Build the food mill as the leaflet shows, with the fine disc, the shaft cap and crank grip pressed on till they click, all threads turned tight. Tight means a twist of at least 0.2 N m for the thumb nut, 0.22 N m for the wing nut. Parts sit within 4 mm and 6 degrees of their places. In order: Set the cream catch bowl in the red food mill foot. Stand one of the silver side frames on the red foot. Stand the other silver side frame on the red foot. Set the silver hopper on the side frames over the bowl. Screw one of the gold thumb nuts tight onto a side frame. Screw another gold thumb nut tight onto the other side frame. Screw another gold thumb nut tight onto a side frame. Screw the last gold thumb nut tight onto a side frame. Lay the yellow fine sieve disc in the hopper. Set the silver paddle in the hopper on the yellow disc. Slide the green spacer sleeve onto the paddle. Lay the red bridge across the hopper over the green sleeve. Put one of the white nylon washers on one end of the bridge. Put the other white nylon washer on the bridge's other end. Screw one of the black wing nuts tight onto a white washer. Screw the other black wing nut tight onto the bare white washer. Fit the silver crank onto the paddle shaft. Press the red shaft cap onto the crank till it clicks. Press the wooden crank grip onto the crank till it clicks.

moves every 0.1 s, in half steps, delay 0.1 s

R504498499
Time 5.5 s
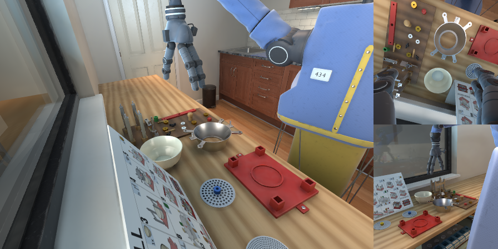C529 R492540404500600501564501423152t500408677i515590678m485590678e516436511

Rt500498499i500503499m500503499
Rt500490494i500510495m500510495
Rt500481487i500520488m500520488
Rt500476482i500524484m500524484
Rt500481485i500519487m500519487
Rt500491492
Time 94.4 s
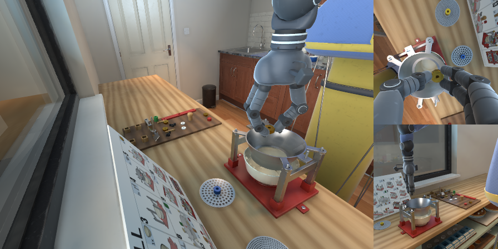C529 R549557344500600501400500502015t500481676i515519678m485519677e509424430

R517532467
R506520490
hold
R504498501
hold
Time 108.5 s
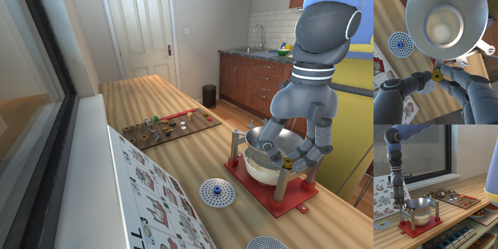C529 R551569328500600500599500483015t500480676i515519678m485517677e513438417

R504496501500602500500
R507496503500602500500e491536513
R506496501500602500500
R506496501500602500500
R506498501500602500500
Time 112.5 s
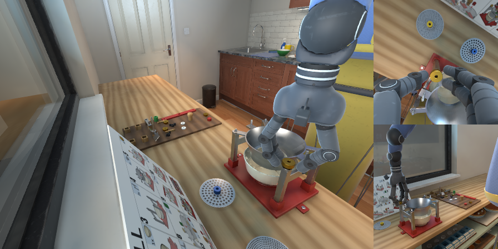C529 R553569327500600500418500557029t500473677i515525678m485524678e533404401

R503498503501396498500
R501496504502394500500
R503498503500410500500t500505500i500496500m500495500
R504498501500444500500
R502498501500474500500t500505500i500496500m500495500e496506501
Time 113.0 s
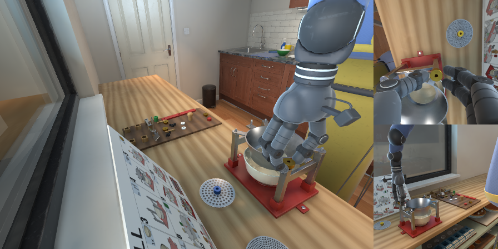C529 R553569328500600500403500474025t500476677i515523678m485523678e543395394

Rt500505500i500496500m500495500
Rt500501500i500495500
Rt500502499i500499500m500499500
Rt500507497i500497498m500497498
R503498497500520500500t500509497i500495498m500496498
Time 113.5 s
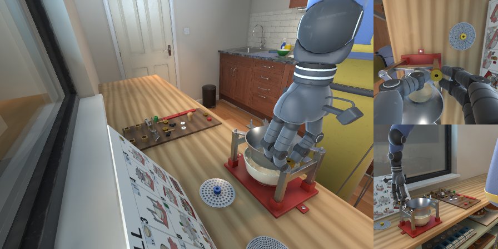C529 R552569328500600500405500468018t500478677i515520678m485518678e543395395

R503498497500560500500
R503498497500590500500t500508497i500494498m500497499
R503498495500600500500t500509497i500493498m500496499
R501498496500604500500t500511496i500492497m500495498e435568538
R501496494500604502500i500491497m500495498
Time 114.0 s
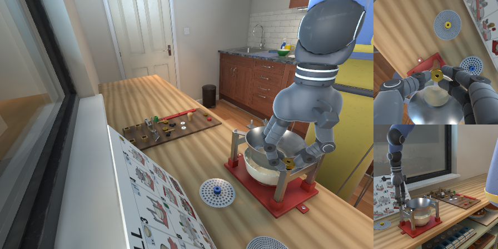C529 R553569328500600500405500531015t500480676i515520678m485516677e536401399

R499496496500606502500
R501496496500606502500
R499496496499608502500
R499496496499606502500
R500496498500606500500e474546519
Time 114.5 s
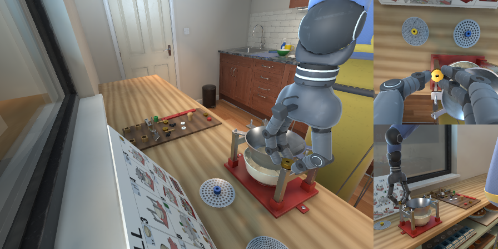C529 R552569327500600500470500595015t500480676i515520678m485516677e523416407

R500496498500606500500
R500496498500606502500
R500496498500606502500
R500496500500608500500e481544517
R500496500500608500500m500492498
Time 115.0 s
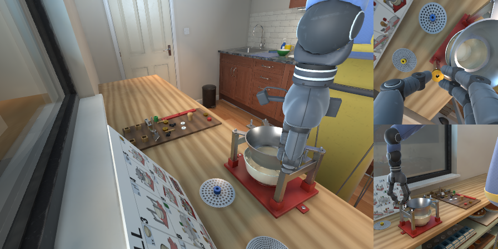C529 R551569327500600500561500580014t500481676i515520678m485517677e517427412

R502496501500604502500
R502496501500596502500e488532511
R502496501500592500500e494514508
R504496501500594500500
R504496501500598502500
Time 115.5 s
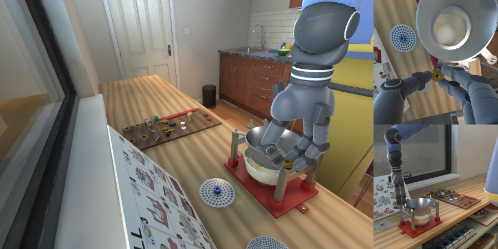C529 R551569328501600500600499502014t500481676i515520678m485516677e513435416

R504496501500600502500e492538508
R505496503500600500500
R504496501500602500500
R506496501500602500500e492538510
R506496501500602500500
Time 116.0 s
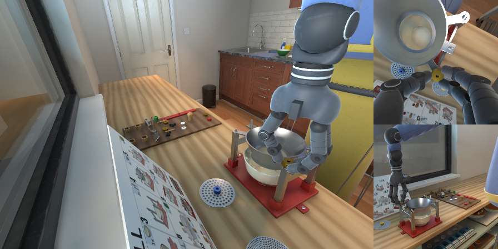C529 R551569329500600500563500423014t500481676i515520678m485516677e511445420

R508496500500602500500
R506496501500602500500
R506496499500602500500
R506496499500602500500e500522498
R508496498500600500500
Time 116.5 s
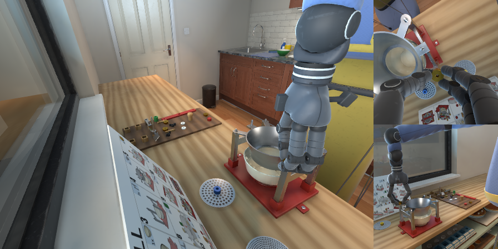C529 R552569329500600499478500403014t500481676i515520678m485516677e509455422

R505494497500586500500t500506498i500495498m500496498
R504496499500546500500t500501500i500499500m500499500e501504496
R504496499500500500500t500499500i500501500m500501500
R502496500500454500500t500498500i500503500m500503500
R500496502500424500500t500497500i500503500m500504500
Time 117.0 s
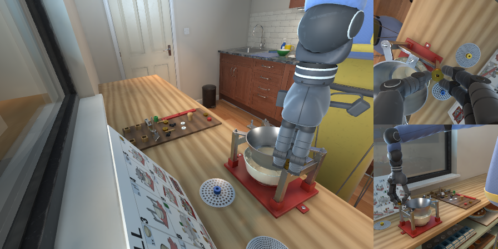C529 R552569329500600500441500419017t500479677i515522678m485518678e510456421

R500496502500410502500t500495500i500504500m500506500e505436488
R500498502500404502500i500504500m500506500
R500496498500400500500t500497500i500502500m500504500e511450485
R502500500501400498500i500499500
R500498498500400500500i500499500
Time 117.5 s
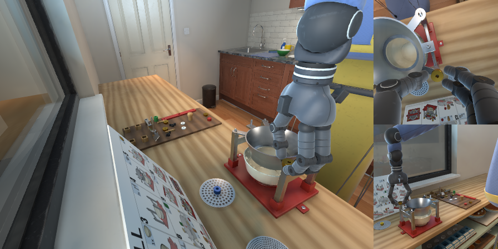C529 R552569329500600500520500402029t500474677i515526678m485525678e511444419

R500498500500398500500e508468490
R500498500500400500500
R500496498500406500500
R503498497500408500500e506486492
R503496495500404500500
